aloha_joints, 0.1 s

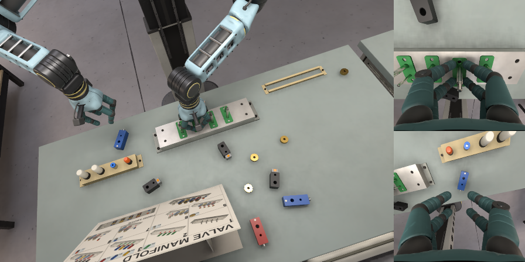R joints 44 69 -53 116 -107 90 -35, 413 -302 173, 0 0 -100, -23 -97 0, 28, tips 18 -22 131, 19 22 131, -19 21 131, -19 -22 131. L joints 63 2 -87 62 -114 79 -29, 479 -34 64, -1 0 -100, -1 -100 0, 10, tips 19 13 130, 19 -13 130, -19 -13 130, -19 13 130. Torso joints 848. Base. Camera 864 -46 763, -45 1 -89, 29 95 -14
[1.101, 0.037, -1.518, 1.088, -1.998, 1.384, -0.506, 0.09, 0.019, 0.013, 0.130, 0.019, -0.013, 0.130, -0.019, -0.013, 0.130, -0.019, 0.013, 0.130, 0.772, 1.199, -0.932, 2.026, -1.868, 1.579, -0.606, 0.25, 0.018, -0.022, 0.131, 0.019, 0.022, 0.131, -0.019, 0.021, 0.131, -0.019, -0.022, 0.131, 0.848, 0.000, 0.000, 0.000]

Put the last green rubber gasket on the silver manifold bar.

[1.090, 0.028, -1.524, 1.062, -2.003, 1.367, -0.516, 0.00, 0.019, 0.010, 0.129, 0.019, -0.007, 0.128, -0.019, -0.007, 0.128, -0.019, 0.007, 0.128, 0.772, 1.198, -0.932, 2.026, -1.868, 1.579, -0.605, 0.25, 0.018, -0.021, 0.131, 0.019, 0.022, 0.131, -0.019, 0.022, 0.131, -0.019, -0.022, 0.131, 0.848, 0.000, 0.000, 0.000]
